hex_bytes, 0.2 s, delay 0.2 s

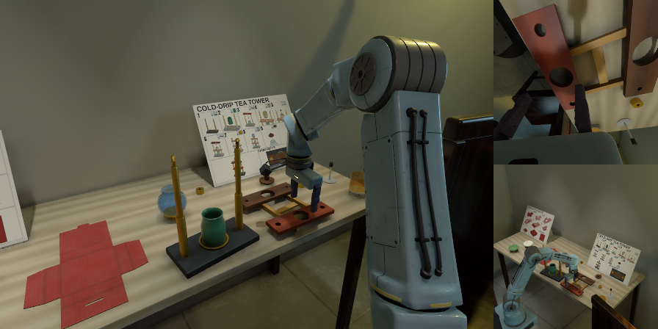R 131 395 691, -1 100 1, -48 -1 88, 72. Camera 477, 0 40 92, 100 1 0

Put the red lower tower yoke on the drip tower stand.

800800800800800800000
